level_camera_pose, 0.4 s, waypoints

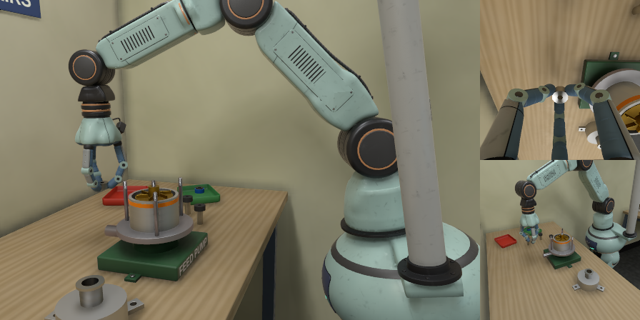R -309 222 808, 1 100 0, 72 -1 -69, 19, tips 0 -17 146, 14 9 146, -16 8 146. Base. Camera 356, 0 20 98, 100 0 0
R423556452501600500572499431019t500500500i500500500m500500500 B500500500

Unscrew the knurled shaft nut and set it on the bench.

R412575459500600500555500416004t500515492i482490490m520489488
